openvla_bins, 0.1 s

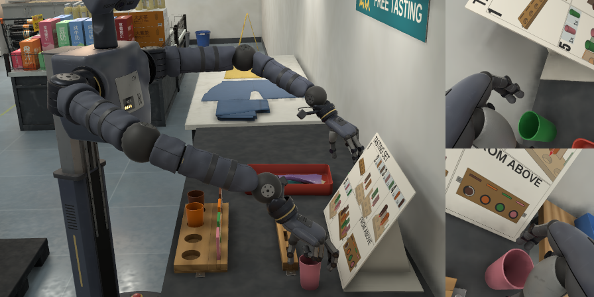R 214 277 1295, 4 94 34, 96 6 -28, 80, tips 15 -1 125, 24 94 126, 7 94 125, -10 40 66, -22 39 60. L 403 28 1745, 18 92 34, -65 -14 74, 73, tips 15 -3 125, 24 -90 126, 6 -91 126, -10 -40 66, -22 -39 60. Base. Camera 785, -4 -94 -35

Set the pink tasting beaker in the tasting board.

128 129 128 128 128 128 212 128 128 128 128 128 128 128 128 128 128 128 128 128 128 128 135 132 130 128 130 128 193 128 128 128 128 128 128 128 128 128 128 128 128 128 128 128 128 128 128
